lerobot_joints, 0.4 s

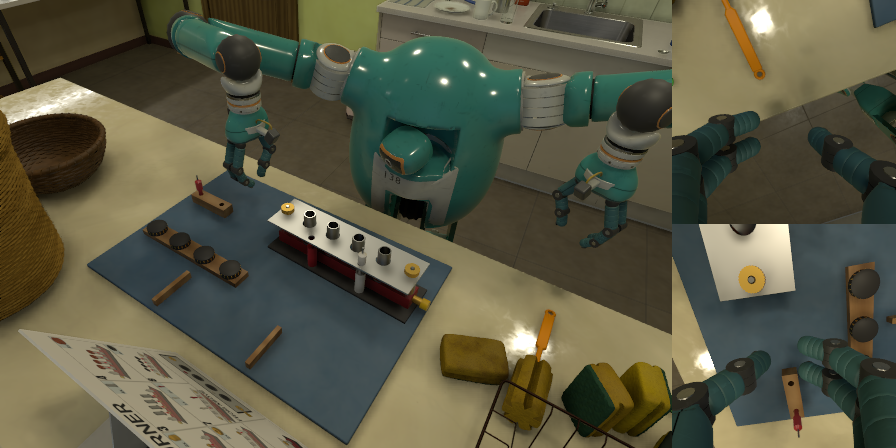R joints 91 94 -57 124 -68 97 -103, 353 -299 180, 1 0 -100, 93 -37 1, 21, tips 0 -19 145, 12 19 146, -12 19 146. L joints 114 102 -81 129 -63 93 -78, 318 313 190, -1 -1 -100, -64 -77 1, 37, tips 0 28 146, 12 -27 147, -12 -26 146. Torso joints 469. Base. Camera 970 66 683, -71 -21 -67, -31 95 2
{"right_j1.pos": 91.4, "right_j2.pos": 93.6, "right_j3.pos": -56.8, "right_j4.pos": 124.2, "right_j5.pos": -68.2, "right_j6.pos": 96.6, "right_j7.pos": -103.1, "right_grip.pos": 17, "right_thumb_x.pos": 0.0, "right_thumb_y.pos": -19.2, "right_thumb_z.pos": 145.3, "right_index_x.pos": 11.5, "right_index_y.pos": 18.8, "right_index_z.pos": 146.4, "right_middle_x.pos": -11.5, "right_middle_y.pos": 19.1, "right_middle_z.pos": 146.5, "left_j1.pos": 113.9, "left_j2.pos": 102.0, "left_j3.pos": -80.7, "left_j4.pos": 129.0, "left_j5.pos": -63.4, "left_j6.pos": 93.2, "left_j7.pos": -77.9, "left_grip.pos": 30, "left_thumb_x.pos": 0.0, "left_thumb_y.pos": 27.9, "left_thumb_z.pos": 145.8, "left_index_x.pos": 11.5, "left_index_y.pos": -27.0, "left_index_z.pos": 146.8, "left_middle_x.pos": -11.5, "left_middle_y.pos": -26.4, "left_middle_z.pos": 146.5, "t1.pos": 469.1, "forward.pos": 0.0, "left.pos": 0.0, "turn_left.pos": 0.0}

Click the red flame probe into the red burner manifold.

{"right_j1.pos": 82.8, "right_j2.pos": 111.4, "right_j3.pos": -57.5, "right_j4.pos": 123.5, "right_j5.pos": -66.9, "right_j6.pos": 91.3, "right_j7.pos": -121.9, "right_grip.pos": 17, "right_thumb_x.pos": 0.0, "right_thumb_y.pos": -19.4, "right_thumb_z.pos": 145.4, "right_index_x.pos": 11.5, "right_index_y.pos": 19.4, "right_index_z.pos": 146.5, "right_middle_x.pos": -11.5, "right_middle_y.pos": 19.7, "right_middle_z.pos": 146.5, "left_j1.pos": 113.8, "left_j2.pos": 101.9, "left_j3.pos": -80.7, "left_j4.pos": 129.0, "left_j5.pos": -63.4, "left_j6.pos": 93.3, "left_j7.pos": -77.9, "left_grip.pos": 30, "left_thumb_x.pos": 0.0, "left_thumb_y.pos": 27.8, "left_thumb_z.pos": 145.9, "left_index_x.pos": 11.5, "left_index_y.pos": -27.4, "left_index_z.pos": 146.0, "left_middle_x.pos": -11.5, "left_middle_y.pos": -26.1, "left_middle_z.pos": 146.2, "t1.pos": 469.1, "forward.pos": 0.0, "left.pos": 0.2, "turn_left.pos": 0.0}
